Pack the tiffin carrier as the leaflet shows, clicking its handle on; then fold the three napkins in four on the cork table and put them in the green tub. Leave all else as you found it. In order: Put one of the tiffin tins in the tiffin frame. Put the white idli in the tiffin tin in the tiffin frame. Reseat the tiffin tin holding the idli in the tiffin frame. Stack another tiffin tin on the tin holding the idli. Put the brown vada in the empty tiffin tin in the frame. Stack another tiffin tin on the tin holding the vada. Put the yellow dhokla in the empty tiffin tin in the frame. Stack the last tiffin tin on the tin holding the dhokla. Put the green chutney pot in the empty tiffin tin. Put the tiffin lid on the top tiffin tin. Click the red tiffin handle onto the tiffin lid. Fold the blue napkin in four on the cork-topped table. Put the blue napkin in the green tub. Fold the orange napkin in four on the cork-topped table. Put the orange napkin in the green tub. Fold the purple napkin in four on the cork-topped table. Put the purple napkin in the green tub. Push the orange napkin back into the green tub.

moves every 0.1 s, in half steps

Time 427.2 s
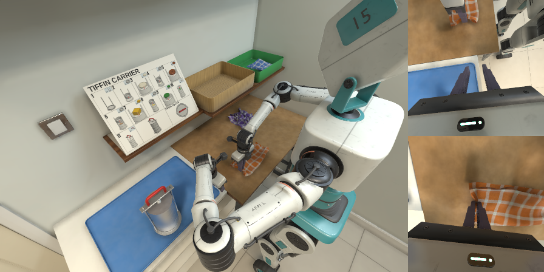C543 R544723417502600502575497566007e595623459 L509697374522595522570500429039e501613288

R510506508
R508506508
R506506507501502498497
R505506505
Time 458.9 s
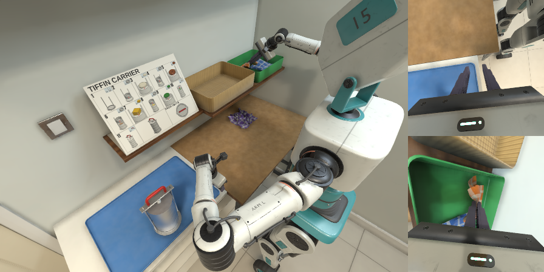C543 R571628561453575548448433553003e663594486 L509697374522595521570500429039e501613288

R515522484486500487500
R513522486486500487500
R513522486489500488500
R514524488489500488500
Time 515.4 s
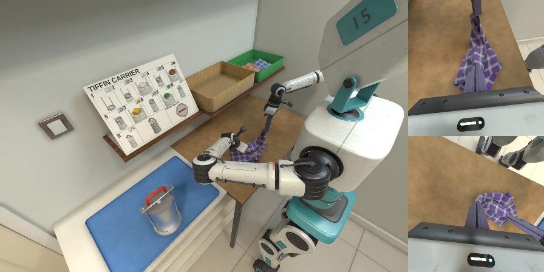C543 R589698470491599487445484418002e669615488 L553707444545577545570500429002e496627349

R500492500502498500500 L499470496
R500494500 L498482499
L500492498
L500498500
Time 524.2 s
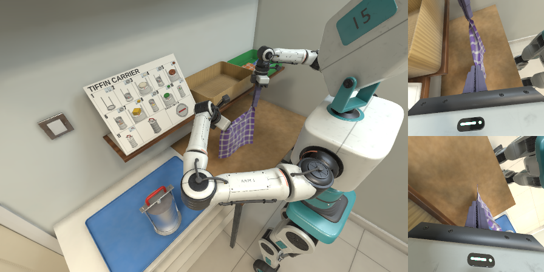C543 R563648468489599487504487401002e643596486 L523648427538576554569515430002e492604316

R495504505501504520500 L495502505e500494502
R495502505501504520500 L495502503502500501500
R495502505501504520500 L495502503502500501500
R495502505501504520500 L495502505503500503500
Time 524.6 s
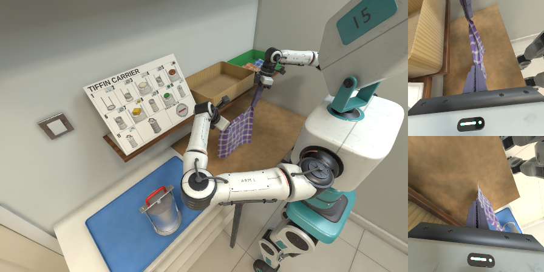C543 R562649469474596489503489401002e652599488 L521648428536575555569518430002e492604316

R495502505501504520500 L495502505
R495502505501502520500 L497504503503500503500
R495502505501502520500 L495504503
R495502505501504520500 L495502505502500501500
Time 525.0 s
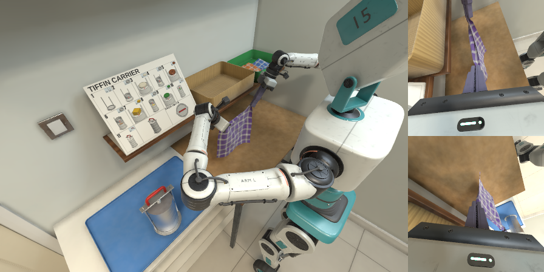C543 R561649470459590490502490400002e661603488 L520649429535575556569521430002e492604316

R495502505501504520500 L495502505502500501500
R495502505501504520500 L495502505503500503500
R495500505500504518500 L495502503
R497500505500502518500 L497502503500500502500
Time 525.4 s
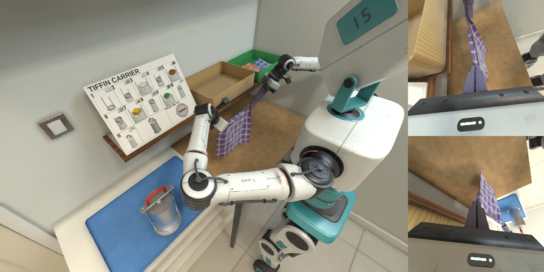C543 R560650472445583493500491400002e670606487 L519649430534574558568523431002e492605316

R497500505500502516500 L497502503500500502500
R499500502501502512500 L499502502502500501500
R499500502500502508500 L499502502
L498500500
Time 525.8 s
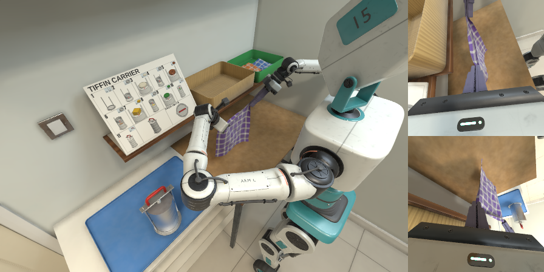C543 R560650472438578494499491400002e675609486 L519650431533574558568524431002e492605316

hold
hold
hold
hold
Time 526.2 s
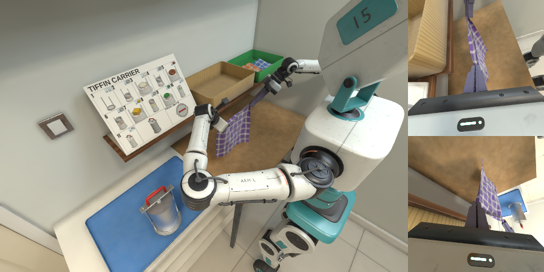C543 R560650472438578493499491400002e675609486 L519649431533574558568524431002e492605316

hold
hold
R495506505 L495506505
R489512513500502500500 L488512511
R480520519500504500500 L484522516
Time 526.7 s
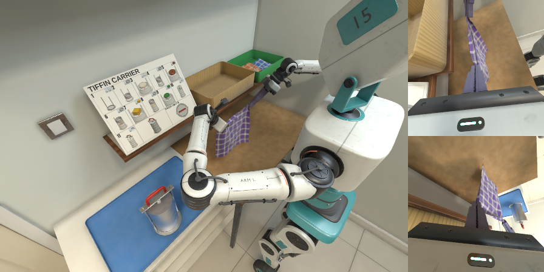C543 R559651474438578494499491400002e674609486 L518651432533574558568524431002e492605318

R479526522500506500500 L484530516
R487536514 L490538509
R500540502 L501540498498498500500
R513534486 L515534484496498499500
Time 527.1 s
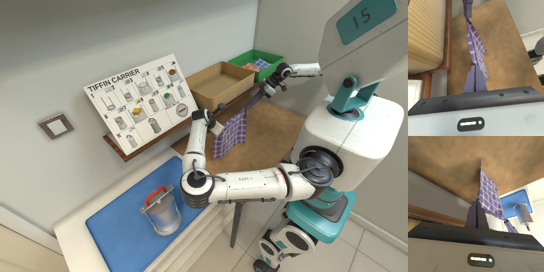C543 R556659476438579495496491401002e672612487 L516659434533574558569523431002e491609319

R525528475498500499500 L524526473495500497500
R533522467 L533522467495500495500
R536516464495500497500 L536518464494502493500
R536518464493500498500e531496490 L534518465494502493500e504500476
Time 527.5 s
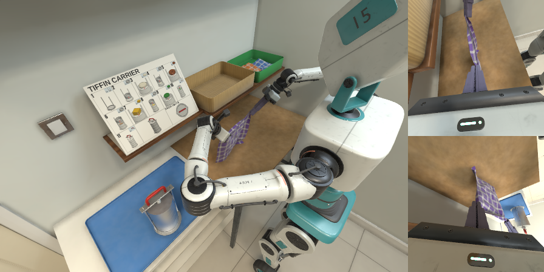C543 R563664470439579494496489401002e678613485 L523664427536575555569518430002e492610315

R534524465493498498500 L531524468495500495500e503500481
R533528467493498498500 L530530470495500495500e503502481
R532532469493500498500 L528534472495500495500e502508485
R530534472493500498500 L526536473495500495500
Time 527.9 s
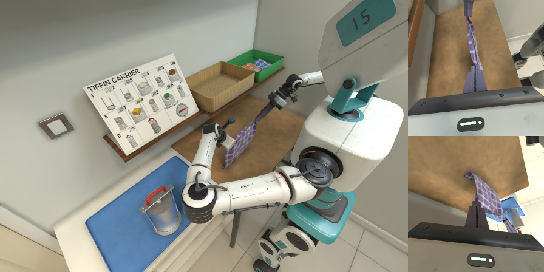C543 R570670462440579490496484401002e684615483 L529670420539576552570513430002e493611311

R528538472493500496500 L526540473495500495500
R526540473493500496500 L523540476495500495500
R525542475493500496500 L523540478
R523540478495500495500 L522538480497500497500
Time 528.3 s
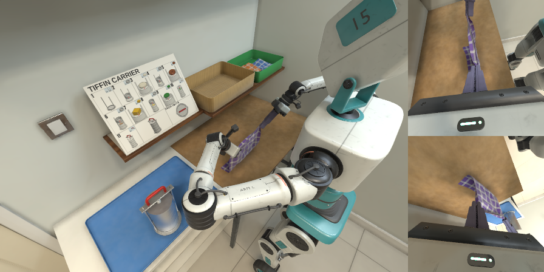C543 R576679456442580485495479402002e688617481 L535679415541576550570508429002e493614309

R522534480495500495500 L518534481497500497500
R515524486 L511524487497502497500
R508514492498500499500 L508514490
R505508497 L505508495498500500500
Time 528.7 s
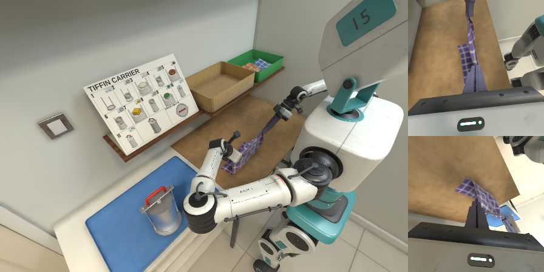C543 R579684453444581483494476403002e690618480 L538685412543576548570505429002e493616307

hold
R500500500
hold
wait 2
R503504497500500498500 L505504495497498497500
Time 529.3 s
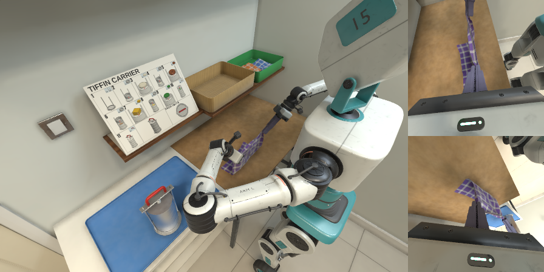C543 R579685453444581483494476403002e690618480 L538685411543577548570505429002e493616308

R506508492499500496500 L512512489495498495500
R511516487496500493500 L518520481492498492500
R514522482496500491500 L523524476491496490500
R516524482496500491500 L524528471489494488500
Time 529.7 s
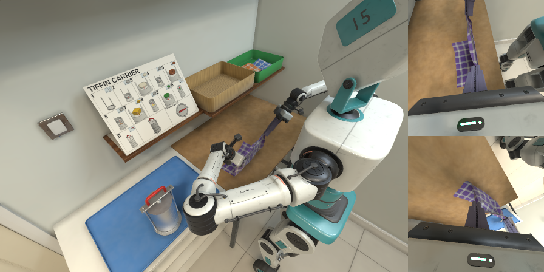C543 R582688450448584481493474404002e688619481 L542689408546577545572497430002e494618307

R516524482496500491500 L526532471489494488500
R513526484495500489500 L525532475488494486500
R511528485495502489500e479502507 L521532478488496486500
R509526487496502491500 L516530482489496488500
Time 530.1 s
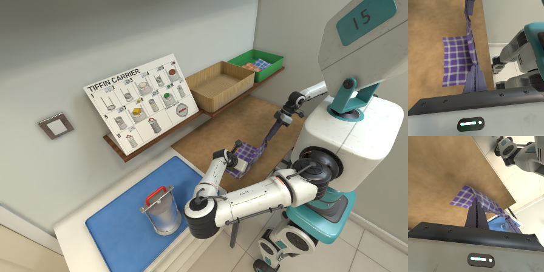C543 R585694446455587478490471405002e685620482 L547696402552575540574484434002e494620306

R508522490496502493500 L513528484489496490500
R506516492496502493500 L512520489492498492500
R503510495 L507510494
L503504497498500499500
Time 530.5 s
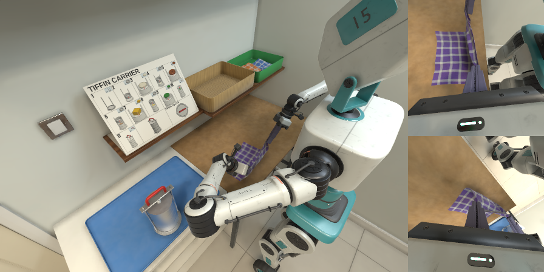C543 R586698444459588477488469406002e683621483 L549701399556574537574476437002e494622307

hold
hold
L498500500
R500500500500500498500
R497504503501502498500 L497502503
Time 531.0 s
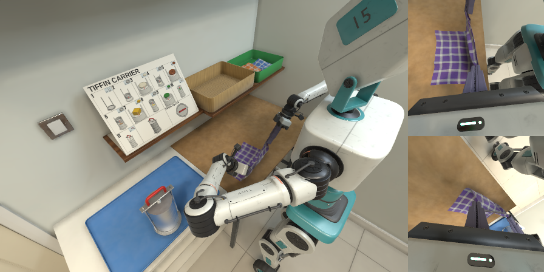C543 R586698444459588477488469406002e683621483 L550701399556574537574476437002e494622307

R490506509503504495500 L493506506
R483510513504506491500 L488510511502500501500
R479514516505508488500 L483512515
R475518516507508488500 L482512517
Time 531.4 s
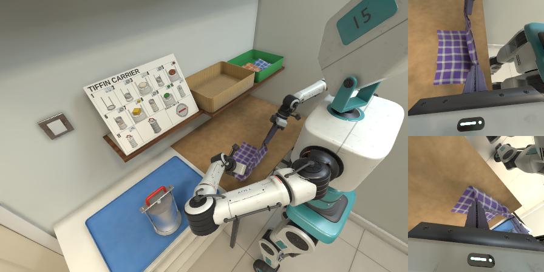C543 R583700447464591481482473405002e676622485 L547703402555574537574477437002e494623309

R474518519507508488500 L482514517500500502500
R476518518507510486500 L480514517501498504500
R476518518507510486500 L480514517503498503500
R476518518505510486500 L480514517503500503500
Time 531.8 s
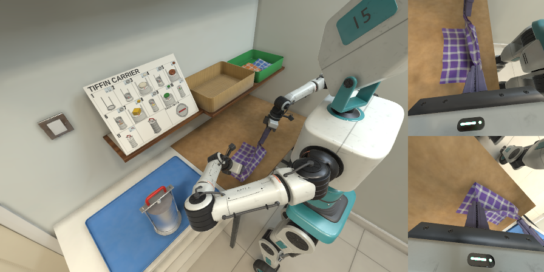C543 R577704451473596488473481406002e663624487 L543706405554575538575479437002e493625312

R478518518505510486500 L480514517503500503500e498502515
R478518518505512486500 L480514517505498505500e498498515
R478518518503512487500 L480514519506498507500e499504511
R479518516503512487500e454500497 L480514517506500507500e499508511
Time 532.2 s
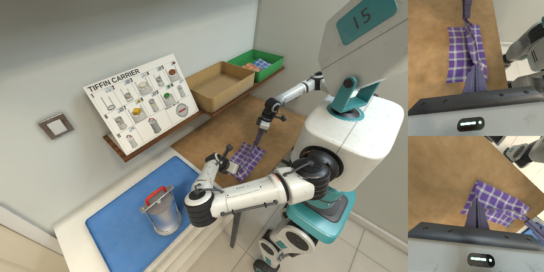C543 R572708455483598493463487408002e652626488 L538709410551576541576484437002e493626315

R479518516503512489500 L478514518506498507500
R478518518503512489500 L478514518506498507500
R479518516501512487500 L480516517506498507500
R481518515501510487500 L482514517506500507500
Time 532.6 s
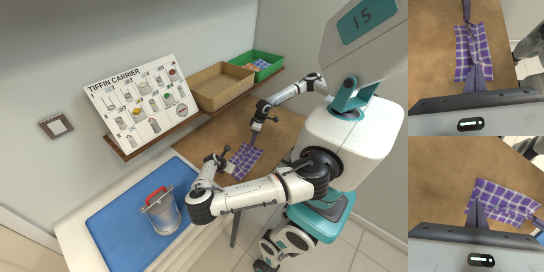C543 R567712459492600495453492412002e641627486 L534712414547576545577490437002e493627317

R483514513503510489500 L483512515504500507500
R488510509502508493500 L488508511503498505500
R493506506501504496500 L491504506
R497504503
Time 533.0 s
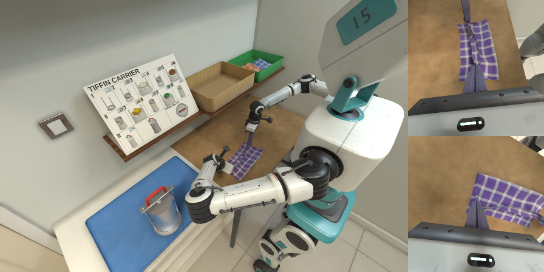C543 R564715461498600497448496415002e635628485 L531714416544577547577495437002e493628318

hold
R500500500
hold
hold
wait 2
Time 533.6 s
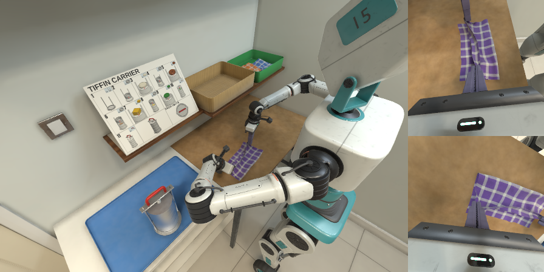C543 R564715461498600497448496415002e635628485 L531714416544577547577495437002e493628318

R495504503502504500500 L497504503
R489510507502506500500 L493510506502500501500
R486518512502508500500 L490516509503500503500
R481522515502510500500 L486518510503500505500
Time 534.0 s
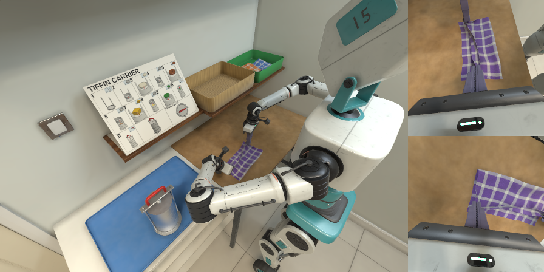C543 R562718463499600498444498417002e633629484 L529717418543577548577497437002e493629319

R479524514501510498500 L484518512503500505500
R481522513503510497500 L486518512503500503500
R486516510504508499500 L489514507
R489510507502506501500 L492510502500500502500
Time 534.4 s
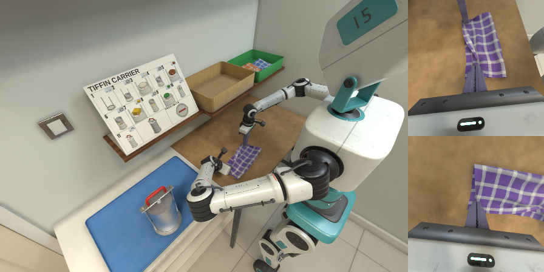C543 R558722465500600500438500421002e628631482 L526719420541576550577500437002e494631321

hold
L498508499
R499506502500500500500 L500508498
hold
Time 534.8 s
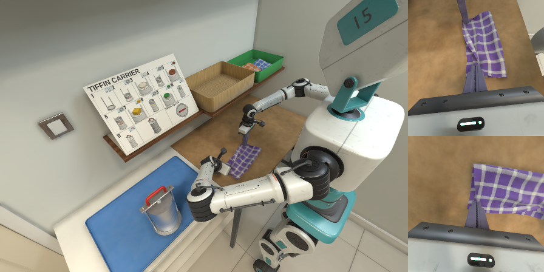C543 R558722465500600500438500422002e627631481 L526720420541576550577500437002e494632321

L501506498498500500504
hold
hold
hold
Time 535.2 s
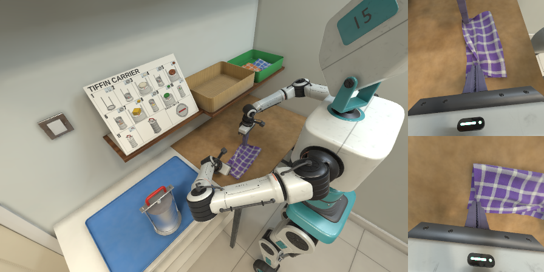C543 R558722465500600500438500422002e627631481 L526720420541576550577500437002e494632321

R501506504500500500512 L500506498500500500512
R501506504500500500519 L498506499500500500519
R504504507 L493500506
R507504511500500500527 L492500508498500500507
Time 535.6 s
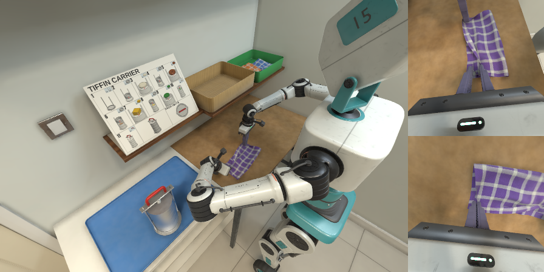C543 R558722466500600500438500422008e628631481 L525720420541576550577500437028e494632321

R509506512 L491500506
R506502507500500500517 L491500506500500500507
R505498503 L493498506
R503498505500500502507 L493500506500500500508
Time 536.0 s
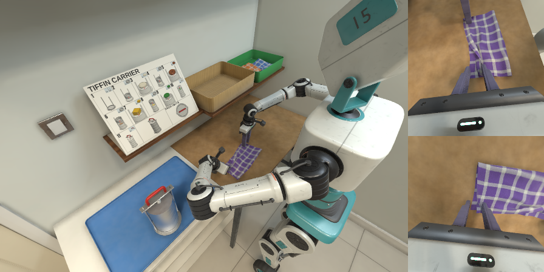C543 R559722468500600500438500422043e629631482 L524720422541577550577500437043e494632322

R504500507 L493500506
R506500507500500500500 L495500505
R505500505 L495500503
R503498503 L493500504
